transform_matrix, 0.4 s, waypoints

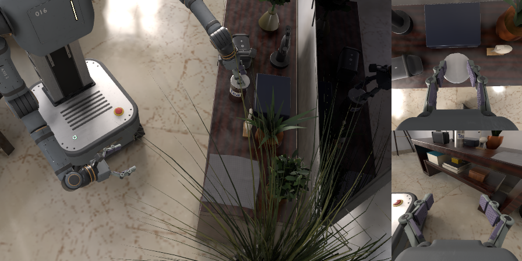R 445 -9 419, 4 96 -28, 100 -4 0, 100. L 484 526 559, 33 32 -89, 70 -72 0, 48. Camera 1077 -235 1810, -36 32 -88, 61 79 4
right matrix: 0.016 0.999 0.039 0.445 0.277 -0.041 0.960 -0.009 0.961 -0.004 -0.278 0.419; gripper: 0.100
left matrix: 0.638 0.697 0.327 0.484 0.619 -0.717 0.320 0.526 0.457 -0.002 -0.889 0.559; gripper: 0.048

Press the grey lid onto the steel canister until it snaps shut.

right matrix: 0.012 0.999 0.039 0.444 0.276 -0.041 0.960 -0.009 0.961 -0.001 -0.276 0.420
left matrix: 0.638 0.695 0.332 0.496 0.619 -0.719 0.317 0.537 0.459 0.003 -0.889 0.598; gripper: 0.100
